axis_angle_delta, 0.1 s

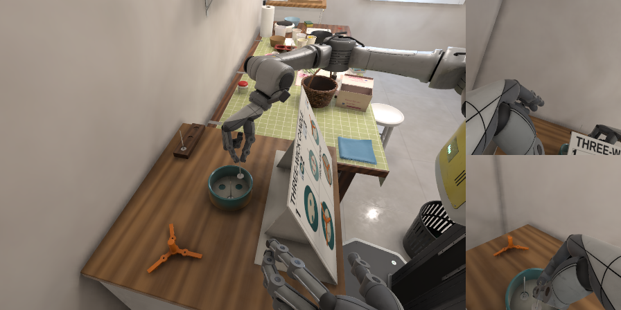R 627 155 136, -24 40 -88, 85 52 1, 0, tips 17 42 134, 18 60 136, 7 47 78, -11 43 70. L 403 416 278, 49 -76 -44, -87 -45 -19, 104, tips 9 10 133, 25 -112 135, 6 -113 135, -11 -113 131. Base. Camera 445 587 599, 31 -65 -70, -91 -42 -1

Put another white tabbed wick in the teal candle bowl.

right position: 0.0 0.1 -2.2; rotation: 0.73 -0.68 0.00 1.0; thumb: 0.0 0.1 0.0; index: 0.0 -0.2 -0.1; middle: 0.0 0.0 0.0; ring: 0.0 0.0 0.1
left position: 0.0 0.0 0.0; rotation: 0.29 -0.96 0.03 0.1
base: 0.0 0.0 0.0
